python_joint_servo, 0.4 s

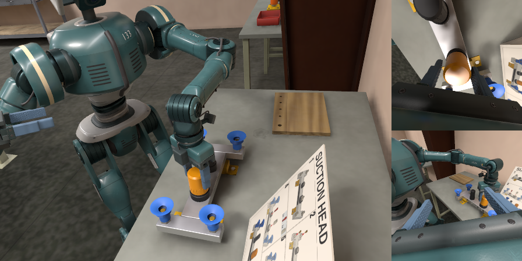R joints 2 50 37 120 -42 91 -53, 303 -274 1187, 11 98 -18, 98 -7 20, 110. L joints 85 3 -87 67 -96 91 154, 512 -34 963, 1 1 -100, 100 0 1, 59. Torso joints 419. Base. Camera 984 -350 1500, -67 48 -57, 64 75 -13
right.servo_j([0.035, 0.880, 0.647, 2.091, -0.736, 1.582, -0.918])
right.gripper.move(0.110)
left.servo_j([1.484, 0.049, -1.513, 1.164, -1.681, 1.590, 2.679])
left.gripper.move(0.059)
torso.move(0.419)
base.move(0.000, 0.000, 0.000)

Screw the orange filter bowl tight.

left.servo_j([1.486, 0.045, -1.517, 1.151, -1.673, 1.590, 2.554])
left.gripper.move(0.038)
